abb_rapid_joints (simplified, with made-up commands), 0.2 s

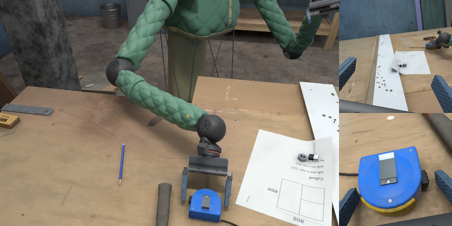R joints 42 56 -37 80 16 -64 -116, 935 -734 19, 60 -56 -57, -68 -73 0, 110. L joints 28 23 -14 134 -127 61 -18, 683 68 297, 63 -77 -8, -75 -58 -32, 110. Torso joints 571. Camera 1306 -1093 732, -66 43 -62, 56 83 -1
T_ROB_R: MoveAbsJ [41.6,55.7,-36.7,80.1,15.8,-64.4,-116.5], v10, fine, tool0;
T_ROB_R: g_MoveTo 110.0;
T_ROB_L: MoveAbsJ [28.0,23.0,-14.4,134.3,-126.9,60.6,-18.4], v10, fine, tool0;
T_ROB_L: g_MoveTo 110.0;
Set_torso [571.3];

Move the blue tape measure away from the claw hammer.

T_ROB_R: MoveAbsJ [41.6,55.8,-36.7,80.1,16.0,-64.5,-116.5], v10, fine, tool0;
T_ROB_R: g_MoveTo 104.0;
